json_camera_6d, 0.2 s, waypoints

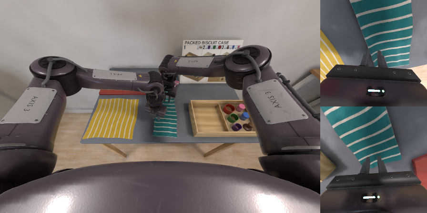R 46 -45 728, -1 56 83, -93 -32 20, 22. L -22 67 653, 1 54 84, 93 31 -21, 22. Base. Head 0 56. Camera 625, 0 -55 -83
{"right": {"position": [0.046, -0.045, 0.728], "rotation": [-0.377, 0.762, -0.526, -0.926, -0.317, 0.204], "gripper": 0.022}, "left": {"position": [-0.022, 0.067, 0.653], "rotation": [0.375, -0.780, 0.501, 0.927, 0.310, -0.211], "gripper": 0.022}, "base": [0.000, 0.000, 0.000], "head": [0.001, 0.978]}

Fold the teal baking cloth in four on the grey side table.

{"right": {"position": [0.068, -0.051, 0.728], "rotation": [-0.606, 0.649, -0.461, -0.795, -0.505, 0.335], "gripper": 0.022}, "left": {"position": [-0.042, 0.043, 0.664], "rotation": [0.600, -0.682, 0.419, 0.800, 0.498, -0.335], "gripper": 0.022}, "base": [0.000, 0.000, 0.000], "head": [-0.005, 0.976]}
